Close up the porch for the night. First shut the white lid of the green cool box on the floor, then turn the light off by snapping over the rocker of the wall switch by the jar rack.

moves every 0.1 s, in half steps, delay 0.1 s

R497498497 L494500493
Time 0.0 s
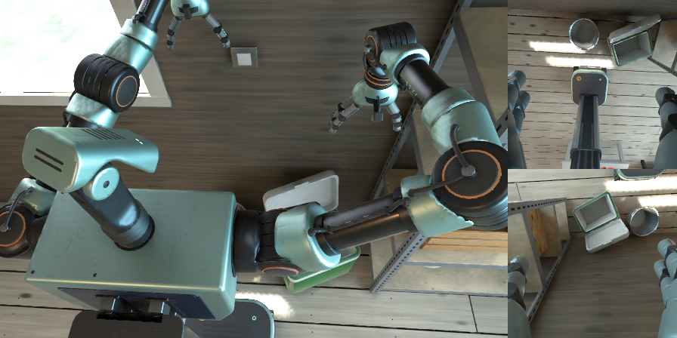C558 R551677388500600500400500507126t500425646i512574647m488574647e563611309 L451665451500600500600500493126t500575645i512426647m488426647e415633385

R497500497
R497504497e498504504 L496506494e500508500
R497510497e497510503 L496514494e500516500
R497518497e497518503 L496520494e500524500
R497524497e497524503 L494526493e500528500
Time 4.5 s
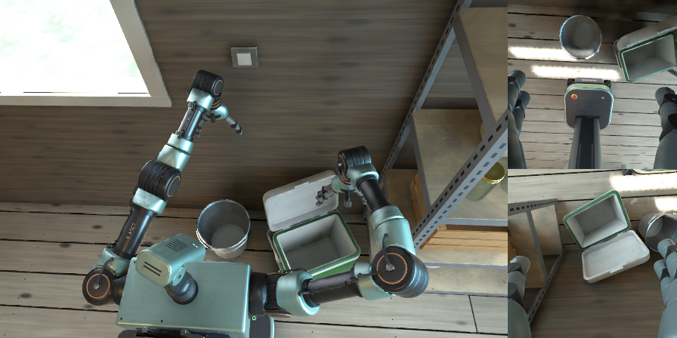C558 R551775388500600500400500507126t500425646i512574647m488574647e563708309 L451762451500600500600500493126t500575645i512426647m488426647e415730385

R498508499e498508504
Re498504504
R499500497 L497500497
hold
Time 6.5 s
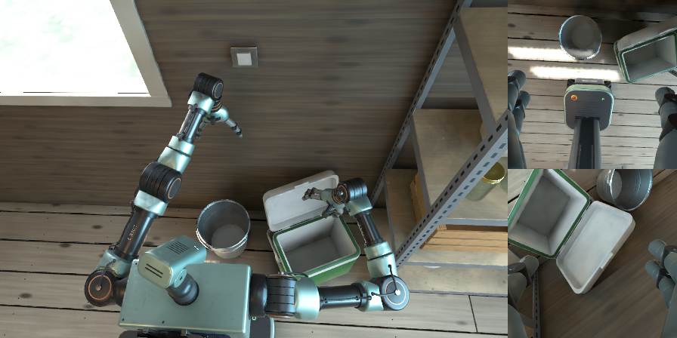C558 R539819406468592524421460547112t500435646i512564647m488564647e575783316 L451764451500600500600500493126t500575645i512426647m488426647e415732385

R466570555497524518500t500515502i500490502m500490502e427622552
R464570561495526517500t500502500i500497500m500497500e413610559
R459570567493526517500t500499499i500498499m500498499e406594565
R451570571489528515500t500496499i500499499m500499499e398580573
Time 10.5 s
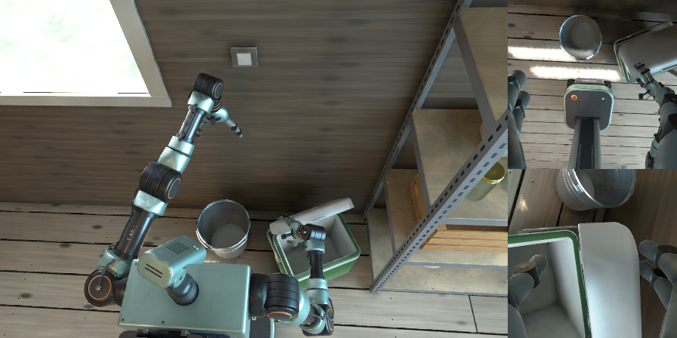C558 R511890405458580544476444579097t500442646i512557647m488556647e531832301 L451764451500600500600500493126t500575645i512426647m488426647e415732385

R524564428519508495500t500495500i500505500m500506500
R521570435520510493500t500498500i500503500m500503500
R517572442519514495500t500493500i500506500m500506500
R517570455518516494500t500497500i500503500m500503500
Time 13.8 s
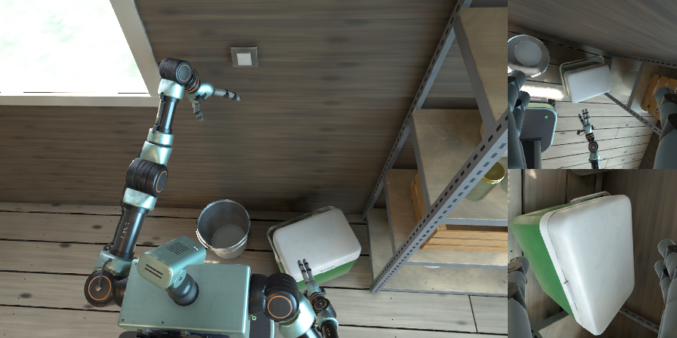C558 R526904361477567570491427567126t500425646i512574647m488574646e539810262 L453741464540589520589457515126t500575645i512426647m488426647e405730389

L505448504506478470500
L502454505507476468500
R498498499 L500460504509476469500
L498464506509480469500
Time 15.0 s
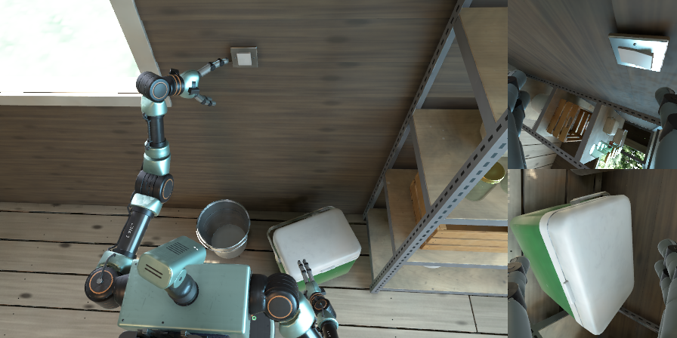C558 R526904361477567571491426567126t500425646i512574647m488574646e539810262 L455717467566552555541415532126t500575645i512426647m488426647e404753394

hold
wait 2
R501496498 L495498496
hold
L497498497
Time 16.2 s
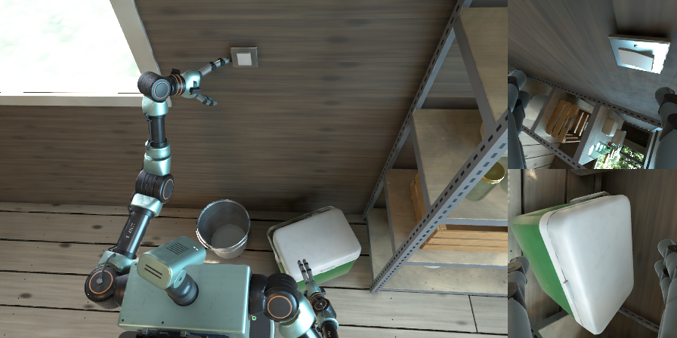C558 R526903361478567571491426567126t500425646i512574647m488574646e539810262 L456718469566552555541415533126t500575645i512426647m488426647e404753394

L544528529501502498500
L540524528
L530520526
L520512526
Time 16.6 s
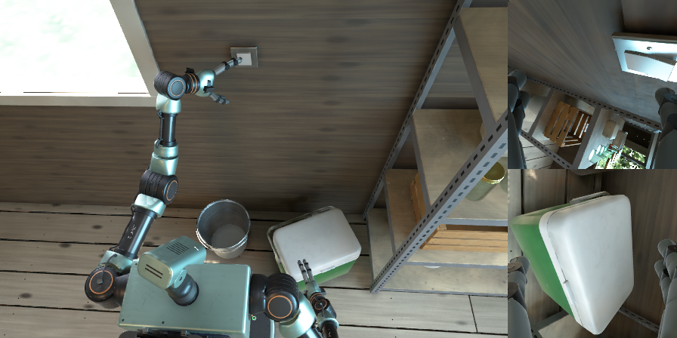C558 R526904361477567571491426567126t500425646i512574647m488574646e539810262 L465724475567552554541414532126t500575645i512426647m488426647e407753393

L513506527
L504502526
L500498522
L497498512
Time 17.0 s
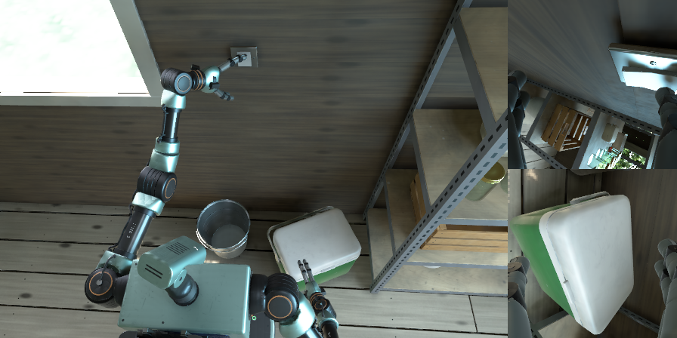C558 R526904361477567571491426567126t500425646i512574647m488574646e539810262 L468726481567551554541414531126t500575646i512426647m488426647e407748392

L498500510
Lt500503499
L497504507497498501500
Lt500504498
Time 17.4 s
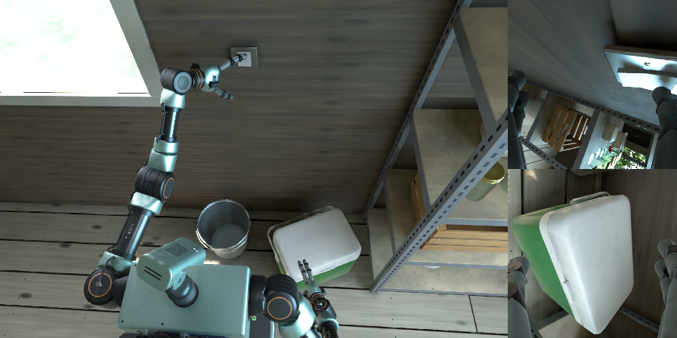C558 R526903361477567571491426567126t500425646i512574647m488574646e539810262 L468725481567550554541414529126t500572647i512426647m488426647e407746392

Lt500505498
L497502503
L494500484t500506498
L483492463
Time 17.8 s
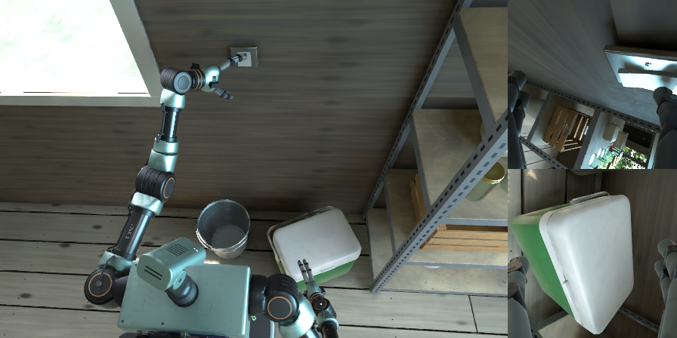C558 R526904361477567571491426567126t500425646i512574647m488574646e539810262 L468725481567550554541414529126t500574646i512426647m488426647e407746392

L463472443t500501499
L440452436t500498501
L431448441
L433450446t500498501
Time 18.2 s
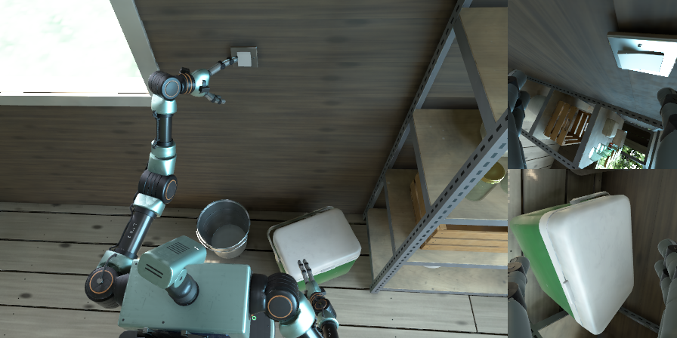C558 R526904361477567571491426567126t500425646i512574647m488574646e539810262 L460720471566551555541414531126t500577645i512426647m488426647e406753394

L445458455
L457468467
L475482481
hold
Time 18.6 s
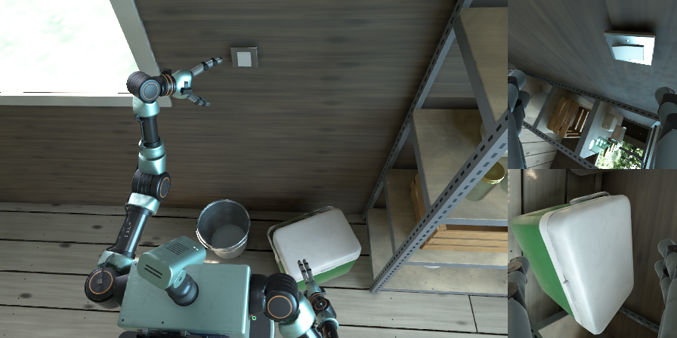C558 R526904361477567571491426567126t500425646i512574647m488574646e539810262 L450712463566551554541414531126t500575646i512426647m488426647e401752395

hold
L499498497
hold
hold
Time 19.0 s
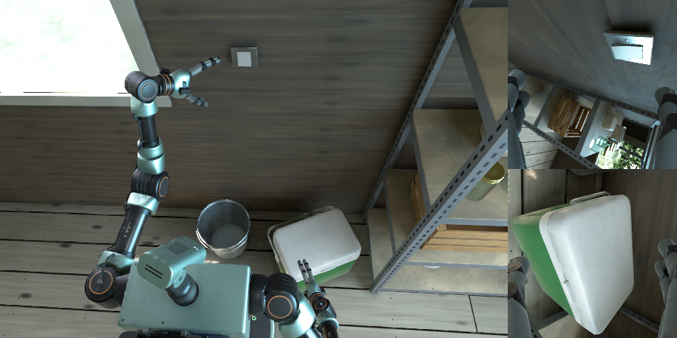C558 R526904361477567571491426567126t500425646i512574647m488574646e539810262 L449712463566552554541414531126t500575646i512426647m488426647e401752395

hold
hold
hold
hold
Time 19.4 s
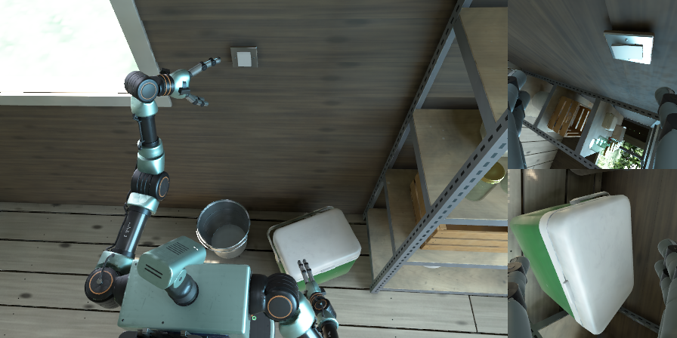C558 R526904361477567571491426567126t500425646i512574647m488574646e539810262 L449712463566552554541414531126t500575646i512426647m488426647e401752395

done
